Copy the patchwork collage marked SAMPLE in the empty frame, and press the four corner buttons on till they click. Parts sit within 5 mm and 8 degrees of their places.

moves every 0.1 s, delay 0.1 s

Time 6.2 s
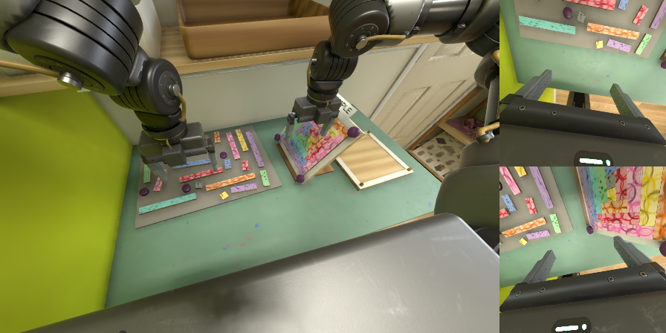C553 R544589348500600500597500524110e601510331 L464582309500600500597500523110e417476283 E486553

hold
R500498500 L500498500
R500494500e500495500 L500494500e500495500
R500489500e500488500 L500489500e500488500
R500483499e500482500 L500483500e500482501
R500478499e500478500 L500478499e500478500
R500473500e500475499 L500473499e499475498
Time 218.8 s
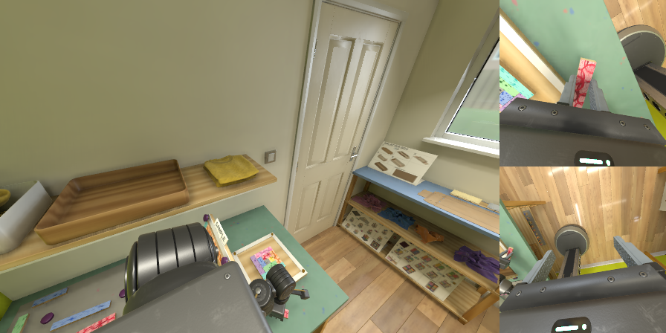C528 R623599215500600500549500413110e622520155 L527695327504600503468504405025e468650274 E561528

hold
L501499507500501500500
L505499517500504500500
L510500533500511500500
L514500545501517501500
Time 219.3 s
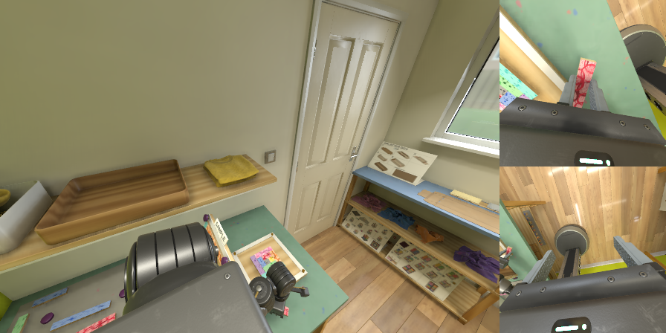C528 R623598216500600500549500413110e622521156 L528695330504600503466504406025e471651276 E561528

L515499554500521503500
L515499558498523505500
L516499559498524504500
L516499559500524502500
L516499557501523500500
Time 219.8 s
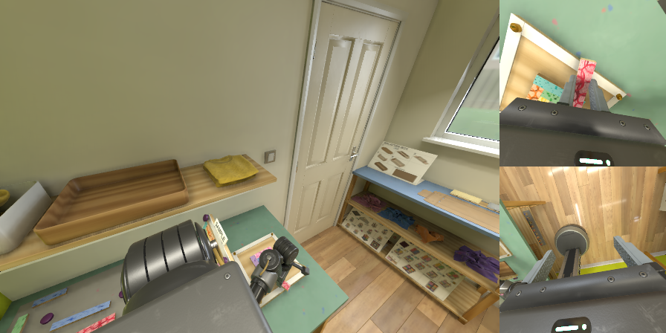C528 R623599215500600500549500413110e622520155 L535695355500600500436500423025e488650295 E561528

L515499555501522500500
L514500547500517500500
L511501539500512499500
L508504526501506499500
L504506516
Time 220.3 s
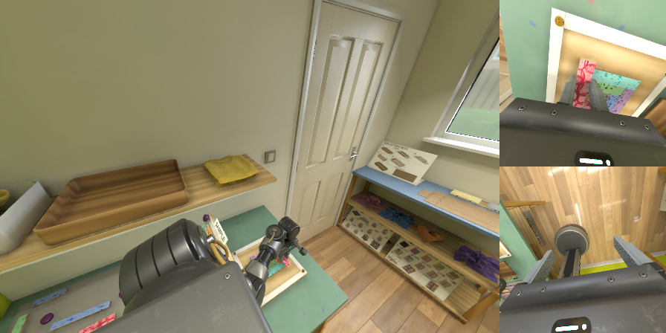C528 R623599215500600500549500413110e622520155 L543696380499600499414499448025e498642319 E561528

L502505507
L501501502500500500500
hold
hold
hold
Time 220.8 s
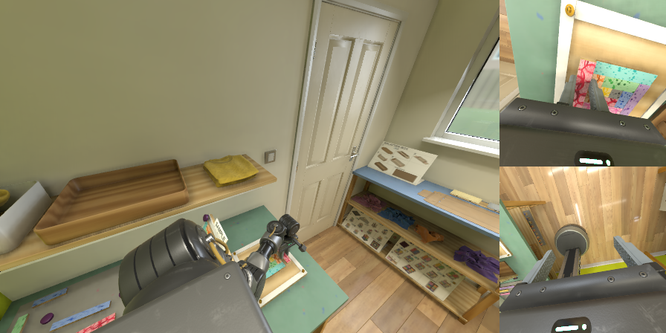C528 R623599216500600500549500413110e622521155 L544697384500600500413500450025e498640324 E561528

hold
L499500500
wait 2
L500500500
hold
L499500500
L497500501
L496501501
L498503501
L499506500
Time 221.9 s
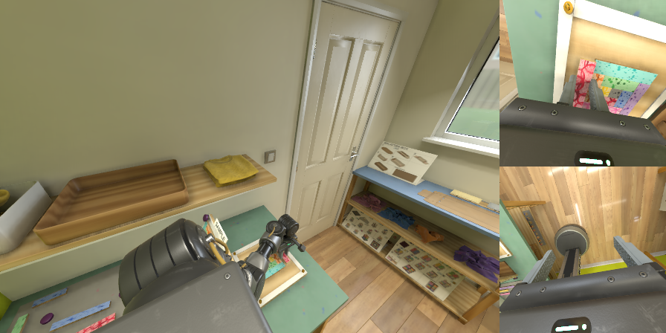C528 R623599216500600500549500413110e622520155 L543698384499600500413500450025e497640324 E561528

L500509500
L500509500
L500507500
L499505499
hold
